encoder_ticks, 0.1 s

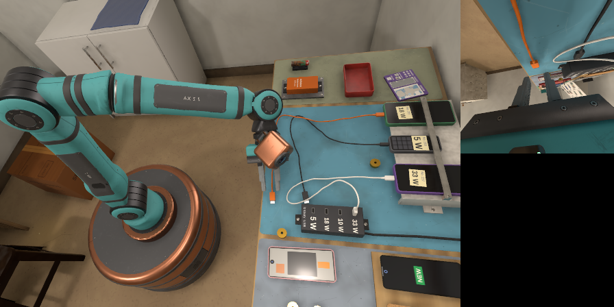R joints -3 6 111 -50 79 118, 658 -138 866, -9 -76 -64, 99 -12 0, 28. Camera 690 -445 1568, -17 52 -84, 97 -7 -24
2014,2118,3316,1478,2952,3389,28

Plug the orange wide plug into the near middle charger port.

2022,2128,3333,1472,2933,3409,28
